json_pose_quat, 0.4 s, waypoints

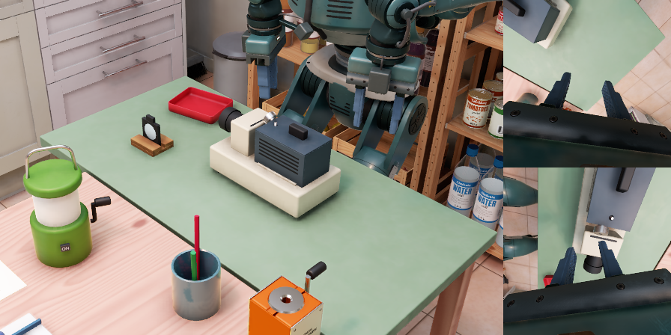R 386 90 190, -3 8 -100, 91 41 0, 36. L 425 369 244, 1 0 -100, -40 92 0, 50. Base. Camera 1338 913 854, -61 -55 -56, -68 73 3
{"right": {"position": [0.386, 0.090, 0.190], "rotation": [0.036, -0.541, -0.840, -0.025], "gripper": 0.036}, "left": {"position": [0.425, 0.369, 0.244], "rotation": [0.003, -0.202, 0.979, -0.001], "gripper": 0.050}, "base": [0.000, 0.000, 0.000]}

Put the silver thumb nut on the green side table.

{"right": {"position": [0.393, 0.087, 0.172], "rotation": [0.212, -0.597, -0.755, -0.170]}, "left": {"position": [0.425, 0.368, 0.244]}}
